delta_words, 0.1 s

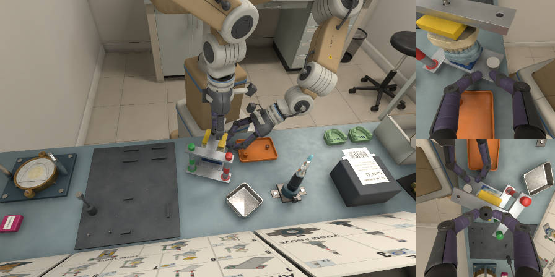R 39 492 434, 0 100 0, 14 0 -99, 20, tips 0 -18 146, 0 19 146. L 90 604 483, -76 64 -12, -16 -1 99, 12, tips 0 14 146, 0 -14 147. Base. Camera 630, 3 78 63, 100 -4 0

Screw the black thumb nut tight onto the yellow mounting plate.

R left 1 down 6 near 1 ccw 5 close 15t500514495i500481492 L down 7 tipright 1 close 1t500500500i500499500 B500500500
